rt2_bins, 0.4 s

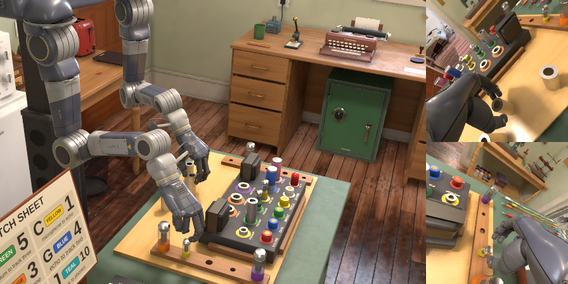R 482 -298 940, 1 0 -100, 93 -38 1, 33, tips 14 22 124, 23 71 125, 6 71 125, -10 40 66, -22 39 59. L 369 -9 914, 0 0 -100, -97 26 0, 36, tips 15 -21 124, 24 -73 126, 7 -73 125, -10 -40 66, -22 -39 59. Base. Camera 894 -1287 1754, -30 83 -46, 93 37 6

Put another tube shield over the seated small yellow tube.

0 128 128 128 128 128 128 167 128 128 128 128 128 128 128 128 128 128 128 128 128 128 128 128 128 124 128 128 128 198 128 125 128 128 134 128 128 132 128 128 128 128 128 128 128 128 128 128
